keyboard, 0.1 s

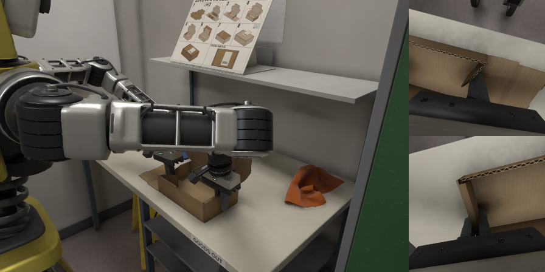R 54 525 721, 8 99 7, -69 1 73, 9. L -112 523 858, 11 99 -9, -67 14 73, 0. Base. Camera 550, 0 39 92, 100 0 0

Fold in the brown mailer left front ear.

R> x9 L> d2 f1 s10
